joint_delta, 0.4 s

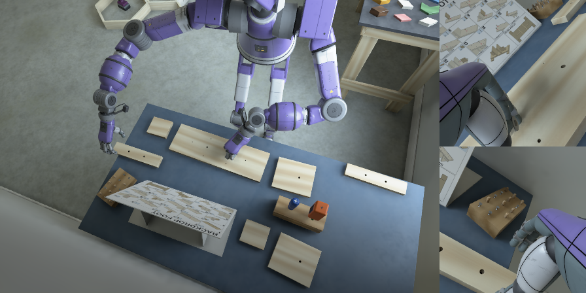R joints 76 73 -62 67 91 -38 -4, 538 -539 86, 1 7 -100, 99 -13 0, 68, tips 15 5 124, 21 88 126, 4 89 125, -12 89 122. L joints 71 29 -81 110 8 -57 57, 464 -50 28, 18 -11 -98, -82 53 -21, 0, tips 21 -44 80, 18 -45 124, 6 -44 75, -10 -40 66. Torso joints 420. Base. Camera 927 108 1194, -38 -17 -91, -24 97 -8

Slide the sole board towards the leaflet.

R501498500497500499498501t500500500i500501500m500500500r500500500 L503496501485503508496500t500499500i498490503m500500500r500500500 B500500500
